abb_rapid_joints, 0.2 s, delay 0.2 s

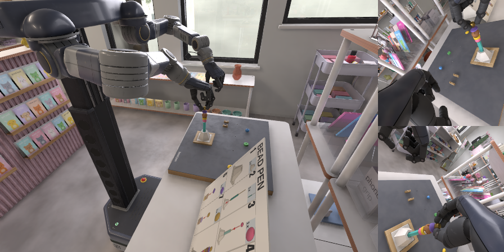R joints 18 91 -103 112 39 -71 73, 450 21 193, 21 -11 -97, 84 53 12, 8, tips 15 35 124, 24 59 125, 6 57 125, -10 42 59, -22 41 54. L joints 75 87 -102 112 81 -43 3, 447 234 167, 0 0 -100, -82 57 0, 18, tips 17 -24 106, 17 -70 108, 6 -43 74, -10 -40 66, -22 -39 60. Torso joints 696. Base. Camera 602 -642 577, -26 78 -58, 96 29 -4
T_ROB_R: MoveAbsJ [17.7,91.2,-103.0,112.2,39.1,-71.4,72.5], vmax, fine, tool0;
T_ROB_R: g_MoveTo 7.6;
T_ROB_R: Set_thumb [14.8,35.5,124.1];
T_ROB_R: Set_index [23.8,59.1,124.9];
T_ROB_R: Set_middle [6.4,57.2,125.1];
T_ROB_R: Set_ring [-10.2,42.0,58.9];
T_ROB_R: Set_little [-21.7,40.5,53.6];
T_ROB_L: MoveAbsJ [75.3,87.3,-102.4,111.5,81.0,-42.6,3.2], vmax, fine, tool0;
T_ROB_L: g_MoveTo 17.8;
T_ROB_L: Set_thumb [16.7,-23.9,106.3];
T_ROB_L: Set_index [16.9,-70.1,107.7];
T_ROB_L: Set_middle [6.3,-43.3,73.9];
T_ROB_L: Set_ring [-9.6,-40.5,65.9];
T_ROB_L: Set_little [-21.5,-39.3,59.6];
Set_torso [696.3];
Set_base [0.0,0.0,0.0];

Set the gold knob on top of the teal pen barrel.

T_ROB_R: MoveAbsJ [-1.2,87.7,-99.7,97.5,46.5,-103.6,99.8], vmax, fine, tool0;
T_ROB_R: g_MoveTo 0.0;
T_ROB_R: Set_thumb [16.8,39.5,123.1];
T_ROB_R: Set_index [23.3,57.8,124.5];
T_ROB_R: Set_middle [6.2,54.7,123.7];
T_ROB_R: Set_ring [-10.3,42.2,58.6];
T_ROB_R: Set_little [-21.2,40.7,53.8];
T_ROB_L: MoveAbsJ [75.3,87.1,-102.6,111.4,80.8,-42.4,3.2], vmax, fine, tool0;
T_ROB_L: g_MoveTo 17.9;
T_ROB_L: Set_thumb [16.5,-24.3,106.3];
T_ROB_L: Set_index [17.0,-70.1,107.7];
T_ROB_L: Set_middle [6.3,-43.4,73.3];
T_ROB_L: Set_ring [-9.6,-40.5,65.3];
T_ROB_L: Set_little [-21.4,-39.3,59.6];
Set_torso [697.8];
